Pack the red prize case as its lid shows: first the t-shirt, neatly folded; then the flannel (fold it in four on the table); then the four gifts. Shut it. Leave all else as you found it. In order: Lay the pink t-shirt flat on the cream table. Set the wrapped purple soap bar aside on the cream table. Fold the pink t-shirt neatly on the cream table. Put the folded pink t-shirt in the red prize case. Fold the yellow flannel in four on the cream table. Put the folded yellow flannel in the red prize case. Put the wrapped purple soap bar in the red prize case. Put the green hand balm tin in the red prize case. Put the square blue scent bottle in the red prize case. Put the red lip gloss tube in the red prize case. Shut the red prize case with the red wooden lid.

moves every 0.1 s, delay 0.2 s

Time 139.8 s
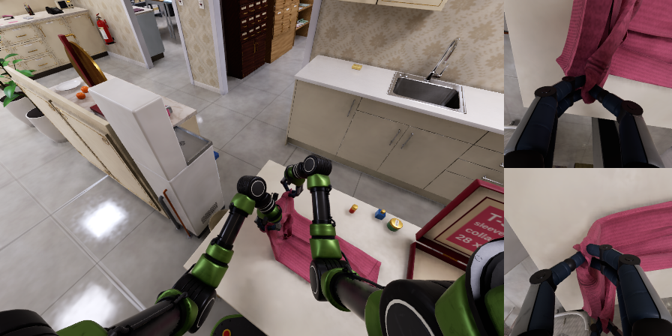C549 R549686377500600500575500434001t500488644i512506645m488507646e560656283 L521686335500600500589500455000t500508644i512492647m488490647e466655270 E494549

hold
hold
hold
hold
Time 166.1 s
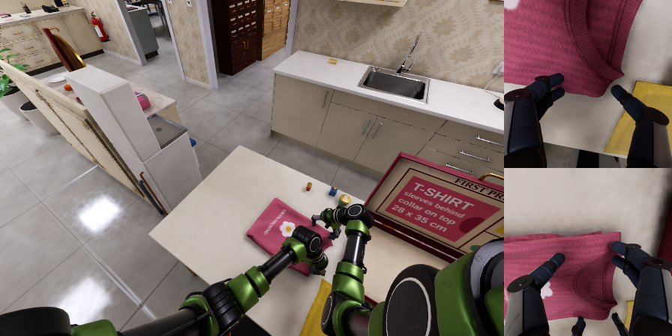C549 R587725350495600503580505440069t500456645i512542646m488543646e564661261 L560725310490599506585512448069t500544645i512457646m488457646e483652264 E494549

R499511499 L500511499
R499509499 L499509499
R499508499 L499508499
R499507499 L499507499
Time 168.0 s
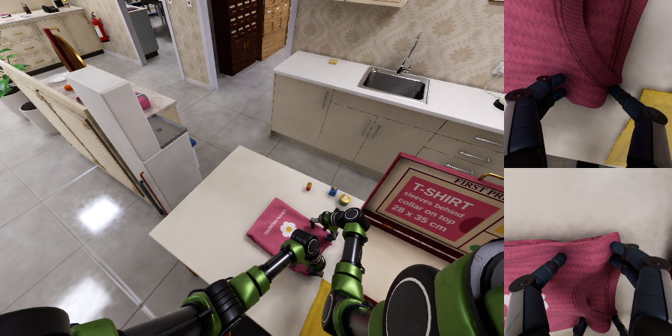C549 R587731350495600503580506440063t500459645i512539646m488539646e565661262 L560732311491599506585511448064t500541645i512460646m488460646e484651266 E494549

R496501501501500501500t500505500i500495500m500495500 L494502501502500502500t500495500i500505500m500505500
R496501501501500502500t500505500i500495500m500495500 L494502501t500495500i500505500m500505500
R496501501t500505500i500495500m500495500 L494502501501500503500t500495500i500505500m500505500
R496501501t500505500m500495500 L494503502t500495500i500505500m500505500
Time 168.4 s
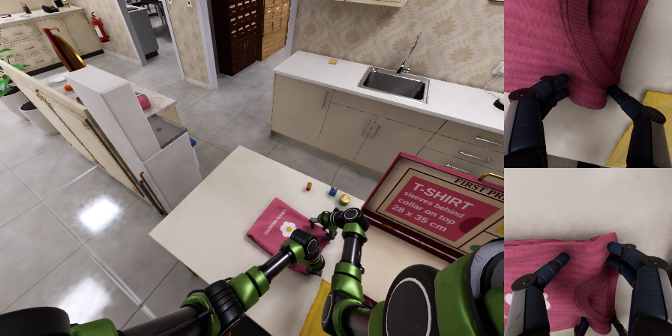C549 R586731351494600504579507440054t500464645i512535646m488534647e565661262 L559732312490599507585512449056t500538645i512465646m488465646e484651266 E494549

R495501501501500501500t500505500i500496500m500495500 L494503502501500503500i500505500m500505500
R495501502501500501500t500505500i500496501m500495500 L494503502t500495500i500505500m500505500
R495501502t500505500i500496501m500495500 L494503502502500502500i500505500m500505500
R495501502501500502500t500505500i500496500m500495500 L494503502502500502500i500505500m500505500
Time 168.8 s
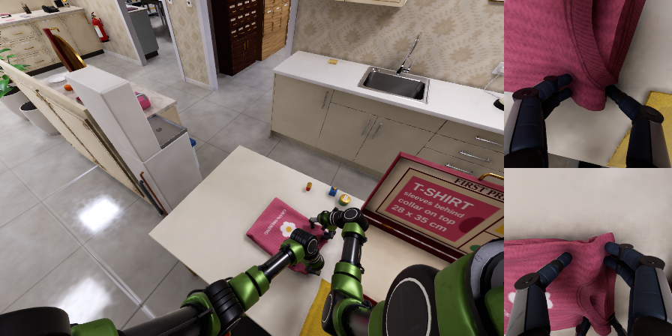C549 R585731352493600505579509440046t500468645i512532646m488530647e565661262 L558732312488599508585514449048t500535645i512469647m488469646e484651266 E494549

Rt500505500i500495500m500495500 L494503502t500496500i500505500m500505500
R496502501t500505500i500495500m500495500 L494503502501500502500t500496500i500505500m500505500
R496502501t500505500m500494500 L494503502501500503500i500505500m500505500
R495502501501500501500t500505500i500495500m500494500 L493502501t500496500i500505500m500505500
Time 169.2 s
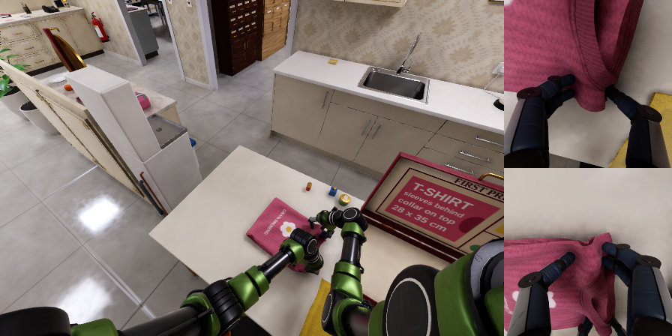C549 R584731353492599506579511440036t500473646i512527646m488525647e565661263 L557732313487599509585516449040t500531645i512475647m488475647e484651266 E494549

R495502501t500505500i500495500m500494500 L493502501502500503500t500496500i500505500m500505500
R495502501501500502500t500505500m500493499 L494503501i500505500m500505500
R495502501t500506500i500495500m500493499 L494502501t500496500i500505500m500505500
R495502501m500493499 L494502501501500502500i500505500m500505500
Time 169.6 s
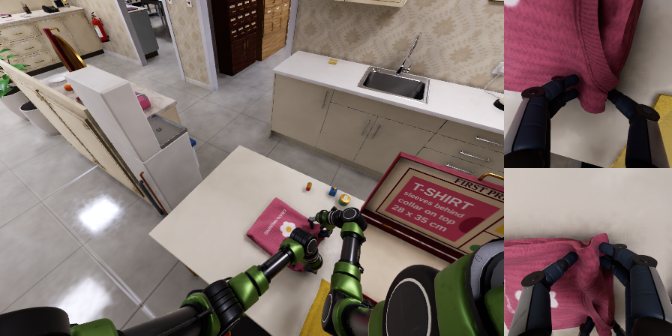C549 R583731353491599507579512440030t500476646i512524646m488522647e565661263 L556732314485598510584518449032t500529645i512479647m488479646e484651266 E494549

R496502501500500501500t500506499i500496500 L494502502501500502500t500496501i500505500m500505500
R497502500500500501500t500501499i500496500m500494499 L495502501t500496501i500505500m500505500
Ri500496500m500494499 Li500505500m500505500
Ri500495500 Lt500495500i500505500m500505500
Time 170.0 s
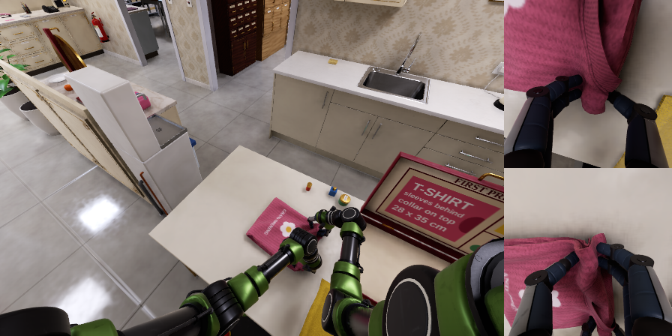C549 R582731354489599508579513440023t500480646i512520646m488518647e565661263 L555732314484598511584520450024t500525645i512484647m488484647e483651266 E494549

Rm500494499 Lt500494500i500506500m500505500
Rt500501500i500496500 Li500506500m500506500
Rt500501500i500495500m500494500 Lt500494499i500507499m500506499
Rm500494500 Lt500499499i500505499m500507499
